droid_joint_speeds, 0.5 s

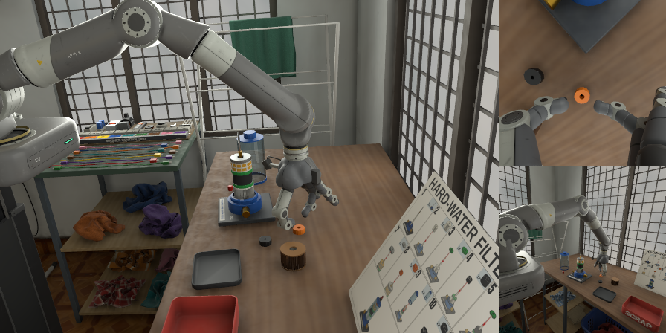R joints -15 66 -6 66 -8 57 -66, 736 138 875, 0 0 -100, 53 85 0, 40, tips 0 -36 159, 30 123 158, 0 28 159, -30 121 160. Torso joints 871. Base. Camera 844 -839 1437, -21 90 -38, 98 19 -8

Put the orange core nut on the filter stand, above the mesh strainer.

[-0.02, 0.09, -0.03, -0.04, 0.07, -0.05, -0.01, 0.73, 0.000, 0.003, -0.003, 0.000, 0.004, -0.003, 0.000, 0.009, 0.002, 0.000, 0.003, -0.003, 0.000, 0.000, 0.000, 0.000]
